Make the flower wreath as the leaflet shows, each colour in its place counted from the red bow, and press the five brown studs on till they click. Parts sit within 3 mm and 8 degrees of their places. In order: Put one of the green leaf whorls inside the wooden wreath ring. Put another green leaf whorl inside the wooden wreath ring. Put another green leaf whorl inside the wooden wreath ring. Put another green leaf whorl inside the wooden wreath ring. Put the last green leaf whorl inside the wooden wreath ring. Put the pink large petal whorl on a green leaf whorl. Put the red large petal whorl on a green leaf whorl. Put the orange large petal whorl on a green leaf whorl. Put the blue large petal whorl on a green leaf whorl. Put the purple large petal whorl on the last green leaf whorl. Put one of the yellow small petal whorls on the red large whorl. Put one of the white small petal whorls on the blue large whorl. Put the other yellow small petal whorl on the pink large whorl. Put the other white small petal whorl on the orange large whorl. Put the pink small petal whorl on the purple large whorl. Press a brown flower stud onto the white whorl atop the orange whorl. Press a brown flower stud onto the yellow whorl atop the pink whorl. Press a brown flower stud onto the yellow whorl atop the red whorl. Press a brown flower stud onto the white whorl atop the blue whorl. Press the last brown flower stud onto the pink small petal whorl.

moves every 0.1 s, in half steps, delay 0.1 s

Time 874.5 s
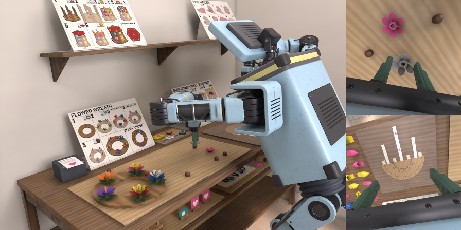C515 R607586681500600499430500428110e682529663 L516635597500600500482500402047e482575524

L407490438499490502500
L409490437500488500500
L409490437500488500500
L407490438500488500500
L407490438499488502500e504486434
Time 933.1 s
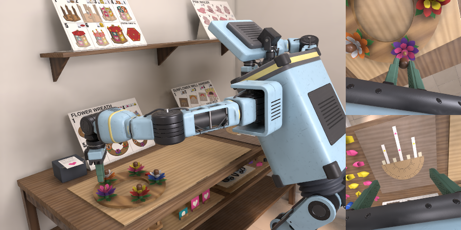C515 R607586681500600500430500428110e682529663 L425630505500600500507500400020e491570465

L512514498
L511514500
L506512501
L503512499
L501514498
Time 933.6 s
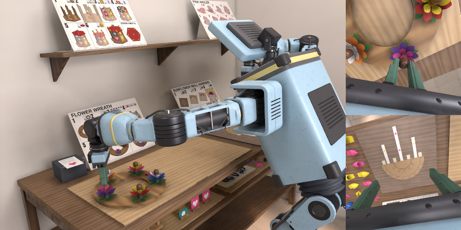C515 R607586681500600500430500428110e682529663 L427633505500600500507500400020e492571463

L500516500
L500516500
L500516500499500502500
L500514500
L500510500
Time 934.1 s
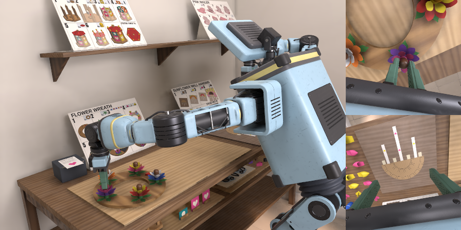C515 R607586681500600500430500428110e682529663 L427637504500600500507500400020e492572463

hold
hold
L500502500
L500496500
L500494500
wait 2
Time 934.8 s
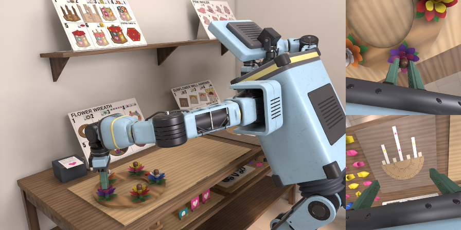C515 R607586681500600500430500428110e682529663 L427637504500600500507500400020e492572463

hold
L500500500
L500502500500500500514
L500502500500500500506
hold
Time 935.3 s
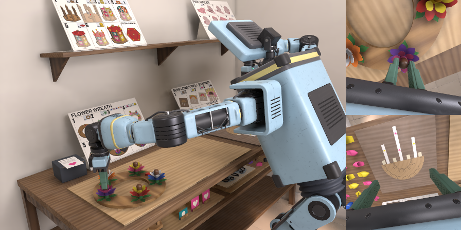C515 R607586681500600500430500428110e682529663 L427637504500600500507500400028e492572463

hold
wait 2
L502490501
L501474503
L506450507
L512432512501500498540
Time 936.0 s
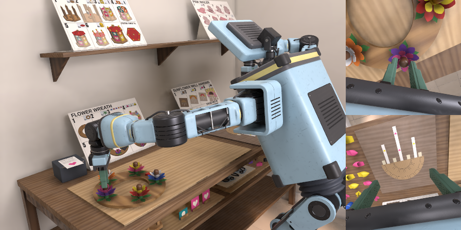C515 R607586681500600500430500428110e682529663 L427633505500600500507500400026e493571463

L520418519501500498540
L525414524500500500540
L527416524500500500540
L527424524500500500540
L521436522500500500536
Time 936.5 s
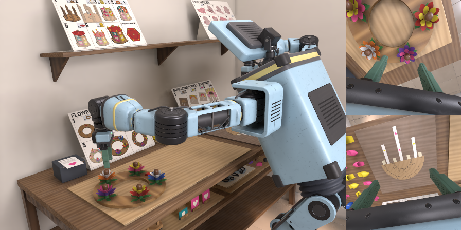C515 R607586681500600500430500428110e682529663 L433611510500600500507500400082e493568462

L516450518
L512468512499500497500
L508480508
hold
L500498500
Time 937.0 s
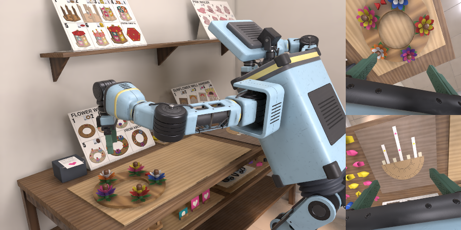C515 R607586681500600500430500428110e682529663 L437601513500600500507500400110e492566463

hold
hold
hold
hold
hold
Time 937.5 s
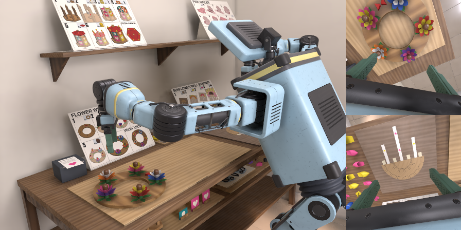C515 R607586681500600500430500428110e682529663 L437601513500600500507500400110e492566463

hold
hold
hold
hold
hold
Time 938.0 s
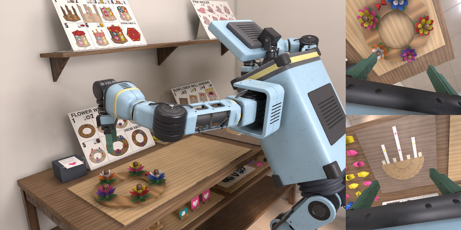C515 R607586681500600500430500428110e682529663 L437601513500600500507500400110e492566463

done
